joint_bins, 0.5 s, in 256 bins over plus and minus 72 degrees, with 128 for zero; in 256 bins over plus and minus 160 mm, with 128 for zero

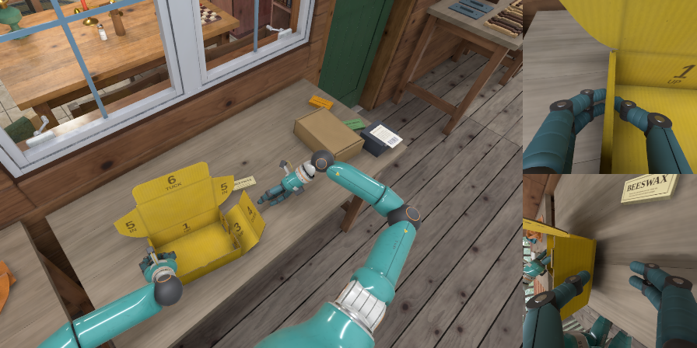R joints 38 89 10 103 -57 69 -68, 521 -307 84, 28 68 -68, 8 -72 -69, 55, tips 0 -37 145, 12 36 147, -12 35 147. L joints 125 64 -87 129 -136 79 5, 574 84 48, 74 -9 -67, -13 -99 -1, 3, tips 0 10 143, 12 -10 145, -12 -11 145. Torso joints 270. Base. Camera 74 113 1006, 47 -40 -79, -61 -79 4

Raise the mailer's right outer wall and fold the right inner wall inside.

137 122 116 133 124 120 132 112 128 128 128 128 128 128 128 128 128 128 128 128 128 128 128 128 0 128 128 128 128 128 128 128 128 128 128 128 128 128
